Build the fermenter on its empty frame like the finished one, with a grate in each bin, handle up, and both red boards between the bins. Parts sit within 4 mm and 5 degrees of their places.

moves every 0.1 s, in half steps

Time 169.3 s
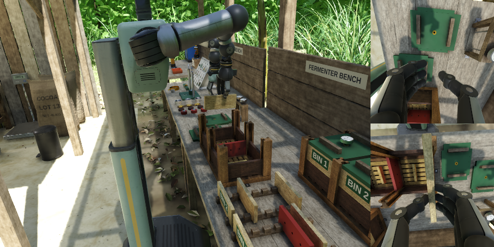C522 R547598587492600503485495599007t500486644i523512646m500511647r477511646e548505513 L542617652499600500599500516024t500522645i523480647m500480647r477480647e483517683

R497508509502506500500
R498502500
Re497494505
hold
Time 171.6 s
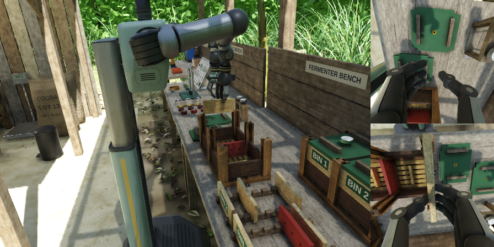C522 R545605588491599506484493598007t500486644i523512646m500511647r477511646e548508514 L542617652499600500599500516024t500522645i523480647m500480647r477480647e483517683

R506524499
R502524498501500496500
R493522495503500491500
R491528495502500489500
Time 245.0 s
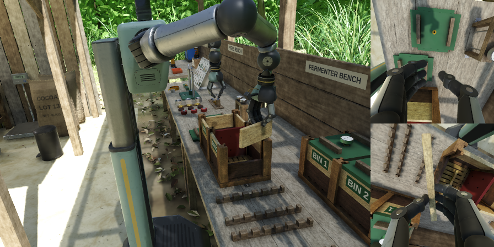C522 R567597485492600503445493584007t500486644i523512647m500512647r477512646e533501426 L542617651499600500599500516024t500522645i523480647m500480647r477480647e483518683

R473498531498538502500
R473500529498538500500e511498514
R476500527498536500500e509488517
R481502520498534500500e507484517
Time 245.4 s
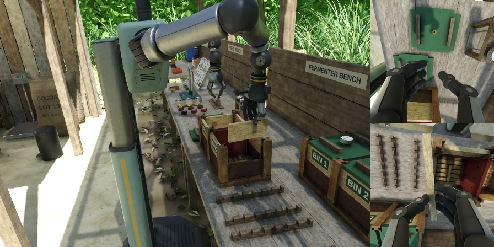C522 R562597491492600504470494595007t500486644i523512647m500512647r477512646e535500428 L542617651499600500599501516024t500522645i523480647m500480647r477480647e483518683

R484504513498530502500t500529484i500482492r500483493e506492511
R489506508498522502500
R493508505500514500500
hold
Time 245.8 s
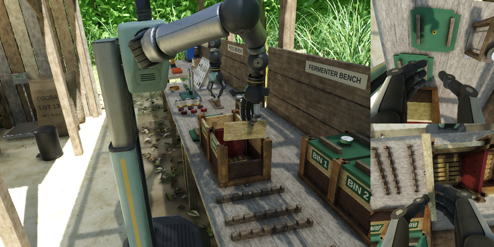C522 R560599493492600504484495599007t500486644i523512647m500511647r477512646e536500430 L542617651499600500599501516024t500522645i523480647m500480647r477480647e483518683

R496502499
hold
hold
hold
R498506500502502502500
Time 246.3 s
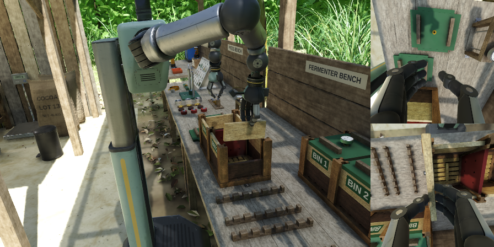C522 R560599494492600504485494599007t500486644i523512647m500511647r477512646e536500429 L542617651499600500599501516024t500522645i523480647m500480647r477480647e483518683

R498516500504502501500
R498520498
R500518498
R504522499
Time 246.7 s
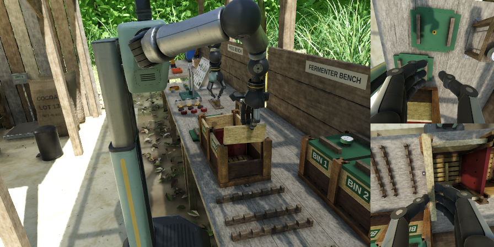C522 R560603494491599506486493599007t500486644i523512647m500511647r477512646e537503429 L542617651499600500599501516024t500522645i523480647m500480647r477480647e483518683

R506524501
R502524500502500498500
R493524497501500494500
R489530496502500489500
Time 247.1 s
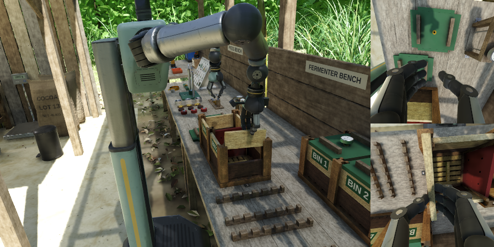C522 R560609494493600506485493599007t500486644i523512647m500511647r477512646e537506429 L542617651500600500599500516024t500522645i523480647m500480647r477480647e483518683

R489540498502500489500
R493550497e507524503
R496556499e512528510
R496548499e509528506
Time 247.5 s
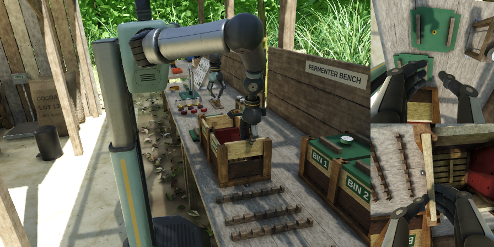C522 R559621494497600507485493599007t500486644i523512647m500511647r477512646e538512429 L542617651499600500599501516024t500522645i523480647m500480647r477480647e483518683

R496536499e507524505
R496524499e508514509
R498514498
R498508498
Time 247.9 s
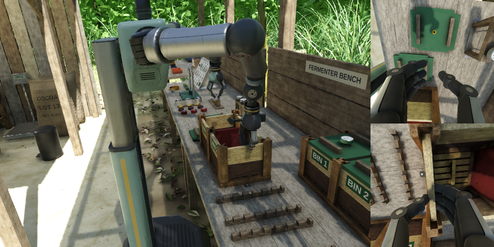C522 R559626494497600507485493599007t500486644i523512647m500511647r477512646e540515430 L542617651500600500599500516024t500522645i523480647m500480647r477480647e483517683

hold
hold
Li500499500m500499500r500499500
Lt500512503i500487503m500487503r500487503
Lt500540502i500463502m500463502r500463502
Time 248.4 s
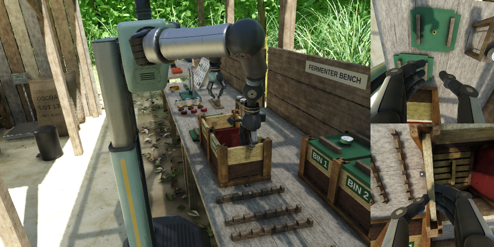C522 R559626494498600507485493599007t500486644i523512647m500511647r477512646e540515430 L542617651499600500599500516028t500523645i523478647m500478647r477478647e483517683

Lt500564492i500438493m500438493r500438493
Rm500482492r500482492 Lt500568480i500433481m500433481r500433481
Lt500550478i500457484m500457484r500457484
Lt500529482i500473484m500473484r500473484
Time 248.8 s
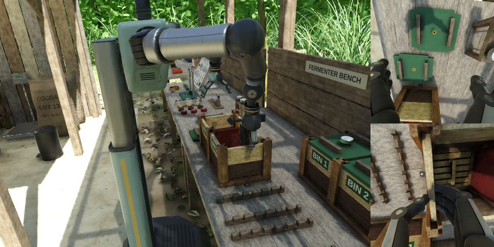C522 R559626494498600507485493599007t500486644i523512647m500511647r477512646e540515430 L542617651499600500599500516126t500593633i523408636m500407636r477407636e483517683

Lt500514489
hold
hold
hold
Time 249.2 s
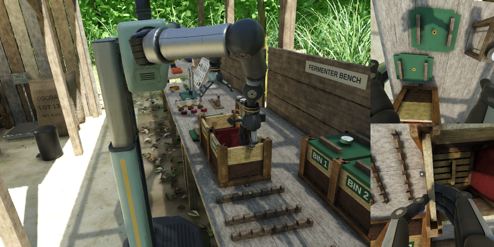C522 R559626494498600507485493599007t500486644i523512647m500511647r477511646e540515430 L542617651499600500599500516126t500601626i523399629m500398629r477398629e483517683

R498500498t500522489i500486494m500486494r500486494 L495510509t500499500i500502501m500502501r500502501
Rt500508497i500495498m500495498r500495498 L494526523t500496504i500506503m500506503r500506503
Rt500499500i500501500m500501500r500501500 L492544538i500506503m500506503r500506503
Re503502504 L490558548t500496504i500505503m500505503r500505503e488528502
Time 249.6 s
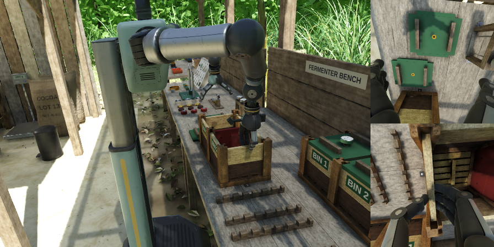C522 R559626494498600507485493599010t500484645i523513647m500513647r477513647e540515430 L541624658499600500599501516126t500599628i523406633m500406633r477406633e482519683

Ri500501500m500501500r500501500 L488568557t500495504r500502501e490530502
R498496498m500499500 L486574561i500503502m500503502r500503502e496526499
R498478498t500499500i500501500m500501500r500501500 L490576557t500499501i500501500m500501500r500501500e506524497
R500458498t500495500i500506500m500506500r500506500 L489582551t500499501i500501501m500501501r500501501e515524495
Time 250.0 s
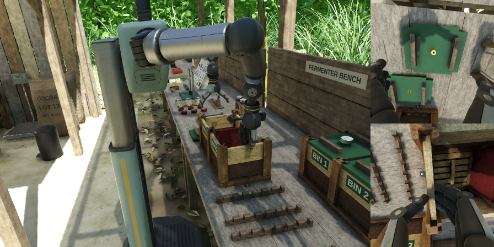C522 R559623494497600507485493599012t500484645i523514647m500514647r477514647e539515430 L539641671499600500599501516126t500596631i523408635m500408635r477408634e481525683

R498440488t500489500i500510500m500511499r500510500 L492578538i500499499m500499499r500499499
R496436478500496500500t500488500i500512500m500512500r500512500 L494572525r500499500
R497452474500484498500t500487500i500512500m500512500r500512500 L496554511
R499474472500472498500t500488500i500512500m500511500r500512500 L496534503e507520495
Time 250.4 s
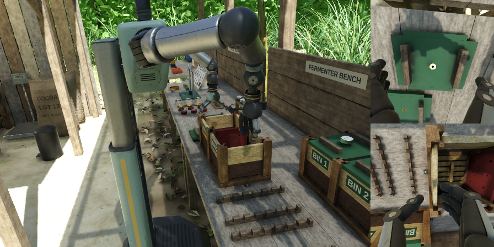C522 R559612490498600507477493597037t500471645i523527647m500527647r477527647e535508425 L538655676499600500599501516126t500595632i523407634m500407634r477407634e486530682

R496488468500466500500t500487500i500512500m500512500r500512500 L498516498500500498500
R496494466500464500500t500487500i500512500m500512500r500512500 L498504498
R497498462500464498500t500487500i500512500m500512500r500512500 L500498498
R499500458500464498500t500487500i500512500m500512500r500512500e480492481 L498498498
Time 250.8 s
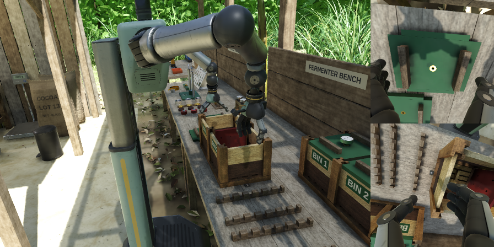C522 R559611482497600506452493587065t500458645i523541647m500540647r477541647e530507421 L538657676500600500599500516126t500595632i523407634m500407634r477407634e486532681

R497502458500462498500t500487500i500512500m500512500r500512500
R497502458500462498500t500489500i500511500m500511500r500511500
R497502458500464498500e477516476
R497504458500464498500i500504499e478522478
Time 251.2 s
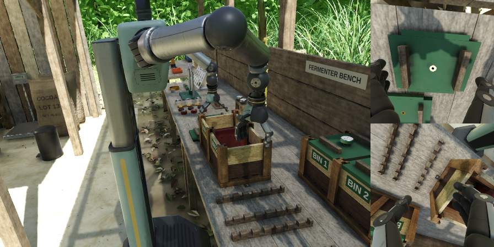C522 R558612474497600505429494571088t500446645i523552647m500552647r477552647e525507415 L538657676500600500599500516126t500595632i523407634m500407634r477407634e486532681

R495506458500462498500
R497506460500462498500
R497506458500464498500
R497510458498464498500
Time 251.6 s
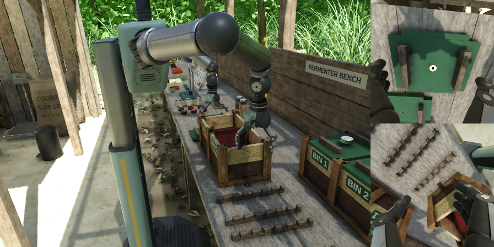C522 R558613466497600504414495551089t500446645i523553646m500553647r477553647e520510411 L538657676500600500599500516126t500595632i523407634m500407634r477407634e486532681

R496512456498464498500
R496512456500462498500
R496512456500462498500e476520482
R496514456498464498500
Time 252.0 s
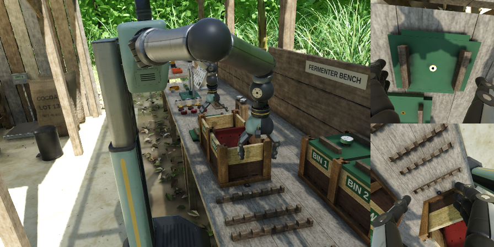C522 R558616455497600502402497522089t500445645i523553646m500553647r477553647e514513407 L538657676500600500599500516126t500595632i523407634m500407634r477407634e486532681

R496516456497464496500
R496516456497464496500
R497516460500466498500
R498514464500468498500e479518487
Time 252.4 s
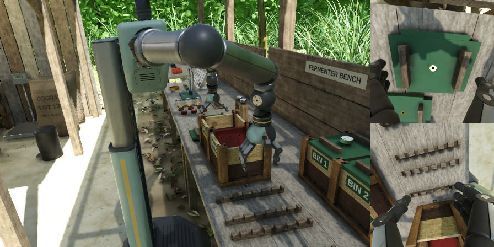C522 R557620446499600501400499495089t500445645i523553646m500553647r477553647e509515403 L538657676500600500599500516126t500595632i523407634m500407634r477407634e486532681

R497512470498476498500e486518492
R497508480498484498500
R498502490500492498500
hold
